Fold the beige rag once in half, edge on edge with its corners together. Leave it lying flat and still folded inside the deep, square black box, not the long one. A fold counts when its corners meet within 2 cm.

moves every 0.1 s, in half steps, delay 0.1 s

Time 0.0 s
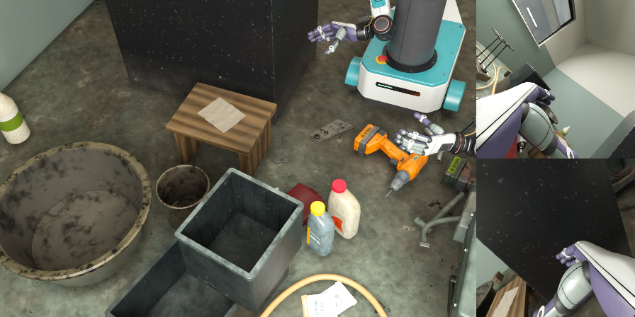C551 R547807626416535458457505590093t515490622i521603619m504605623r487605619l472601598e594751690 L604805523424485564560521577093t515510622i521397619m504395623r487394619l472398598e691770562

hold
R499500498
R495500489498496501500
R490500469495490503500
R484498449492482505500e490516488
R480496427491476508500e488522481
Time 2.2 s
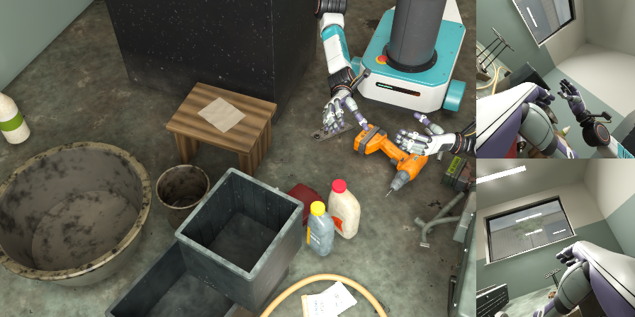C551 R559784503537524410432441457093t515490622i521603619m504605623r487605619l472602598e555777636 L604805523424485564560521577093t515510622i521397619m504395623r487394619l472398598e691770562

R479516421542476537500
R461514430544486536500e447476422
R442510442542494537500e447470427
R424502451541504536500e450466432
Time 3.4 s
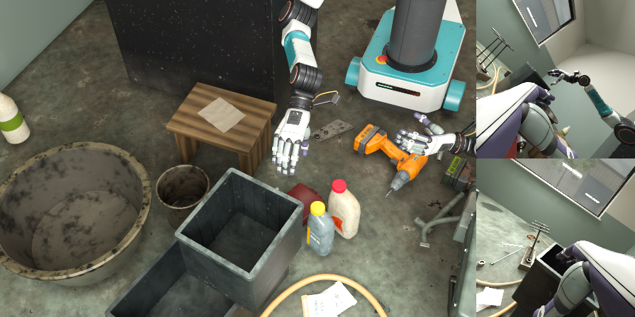C551 R517782476496593464459466416093t515490622i521603619m504605623r487605619l472602598e526757595 L604805523424485564560521577093t515510622i521397619m504395623r487394619l472398598e691770562

R453470504507518512500e487480482
R468478501504512507500
R482484502502506503500
R492494503501504502500
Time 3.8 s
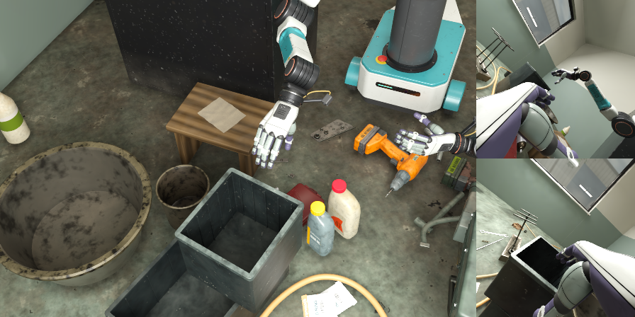C551 R505775476484594471451467419093t515490622i521603619m504605623r487605619l472602598e523752592 L604804523424485564560521577093t515510622i521397619m504395623r487394619l472398598e691770562

R498496501501502502500
R500498500
hold
R500500500t500501500i500499500m500499500r500499500l500499500 L499498503t500499500i500501500m500501500r500501500l500501500
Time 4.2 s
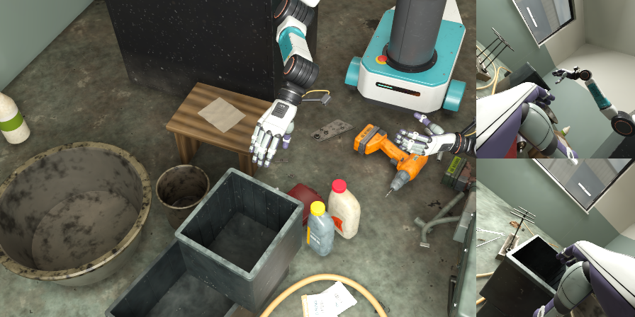C551 R504774476482594472450467420093t515490622i521603619m504605623r487605619l472602598e523752591 L604805523424485564560521577093t515510622i521397619m504395623r487394619l472399598e691770562

R491504486500496500500t500504500i500496501m500495500r500496500l500497502 L495490515493500500500t500496500i500504501m500504500r500505500l500503502
R478512469500494500500t500505500r500495500 L489478528483502496500t500492500i500507502m500508500r500508500l500505503
R469522454499490498500t500505500m500495500r500495500 L483468544475504494500t500490500i500509503m500510500r500510500l500507504
R463536445499486498500t500505500m500495500r500496500l500498501 L479460553470504493500t500489500m500511500r500510500l501507503
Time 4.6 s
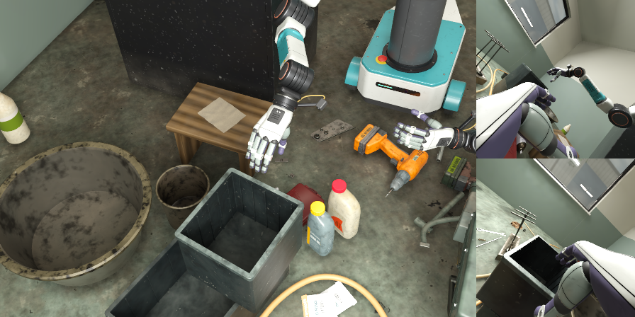C551 R501777472484595472452468418091t515495622i521600620m504601623r488601620l472599600e523750588 L602802527425491565562526574087t515504622i521402621m504401623r488401620l472403601e694769563

R470554455500488500500t500505500m500495500r500496500l500497502 L478458552467504492500t500489500i500506501m500511500r500510500l501507503
R480570472498494501500t500505500i500504499m500495500r500496500 L480458543467504492500t500490500i500507501m500505500r500509500l500508503
R494582490t500505500m500495500r500496500l500498501 L483460537468504494500t500498500i500508501m500505500r500504500l500506502
R503584501t500504500m500495500r500496500l501497501 L485462528468506494500t500500499m500504500r500503500l500502501
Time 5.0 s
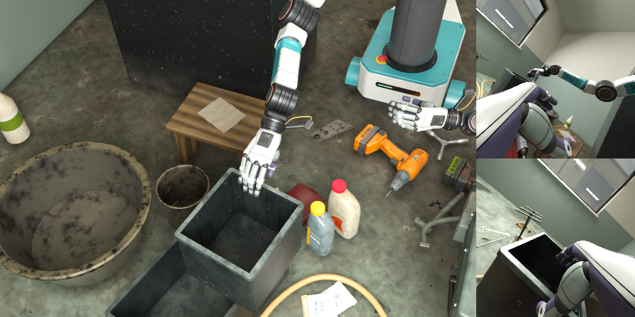C551 R495790463486595471458468415083t515500622i521602619m504595623r488595620l472596602e526745580 L598794538427512567566540564065t515491622i521411623m504412623r488413620l472412605e703766566

R505578504t500504500m500495500r500496500l501496502 L488464515467506492500t499500500l500501500
R502566503t500503500m500495500r500496500l500498501 L490464504467504492500t500499500
R501550502t500503500m500495500r500496500 L492466495465504493500t500497500
R500536500m500495500r500496500l500497501 L494466487465504493500t501494500i500504500m500503500
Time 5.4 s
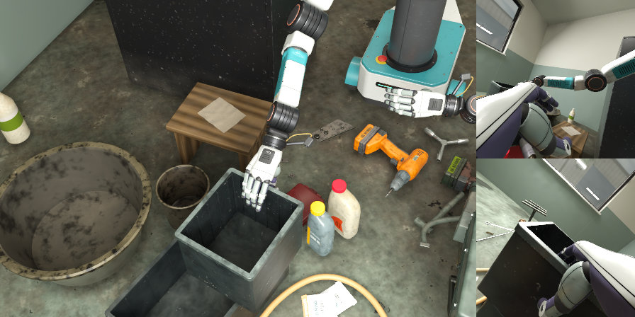C551 R496806464486594470458467415076t515505622i521604619m504588623r488591620l472592603e532747576 L595787541431533564571550550060t515491622i521415623m504416623r488415620l472414605e708761563

R499518498t500502500m500495500r500496500l500496501 L496468479467504492500t500501500i500499500m500501500l500495499
R500506500t500502500m500495500r500496500l500497501 L499468472467506492500t500501500i500499500m500499500l500500501
Rt500502500m500495500r500496500l500500501 L501468464468506494500t500501500i500499500m500499500e505476464
Rt500502500m500495500r500496500l500502500 L502468458468504494500e503476463
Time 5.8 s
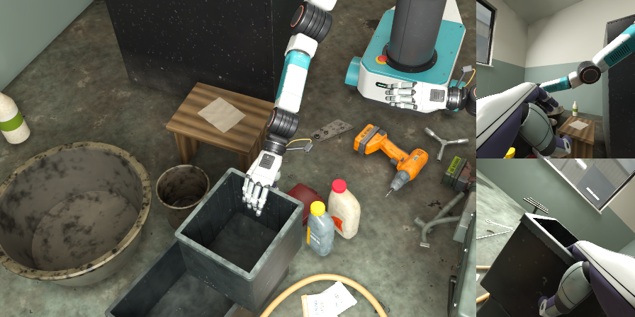C551 R496810464486594470458467415071t515507622i521604619m504582623r488586620l472589604e534746573 L595781535436552556575557533059t515490622i521416623m504416623r488415620l472413605e711755555

Rt500502500m500495500r500495500l500499500 L502468454467504492500e503472460
Rt500502500m500495500r500495500l500497501 L503468448467504492500
Rt500502500m500495500r500495500l500498501 L504468443467504492500
Rt500502500m500495500r500495500 L506468437467504492500
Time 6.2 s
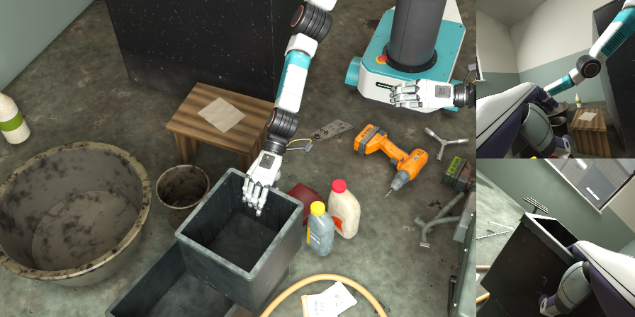C551 R496809464486594470458467416065t515510622i521604619m504576623r488580620l472588605e534746573 L596775524441568543579559517058t515489622i521416623m504416623r488415620l472414605e712749546

Rt500502500m500495500r500495500l500498501 L506468435467504492500
Rt500502500m500495500r500495500l500496501 L507468432467504492500
Rt500502500m500495500r500494500l500496501 L508466429465506493500
Rt500503500m500495500r500494500l501497501 L508464426465506493500
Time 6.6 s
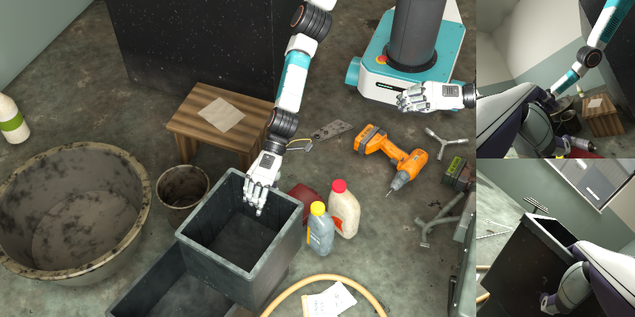C551 R496809464486594470458467416059t515512622i521604619m504569623r488573620l472585606e534746573 L597768509446580526583556499058t515489622i521416623m504416623r488415620l472414605e711743537

Rm500495500r500494500 L509466431470504493500
Rt500503500m500495500r500494500l500498500 L508470441475502494500
Rt500503500m500495500r500494500l500496501 L504482465485500498500
Rt500503500m500495500r500494500l500498501 L500494486494500499500
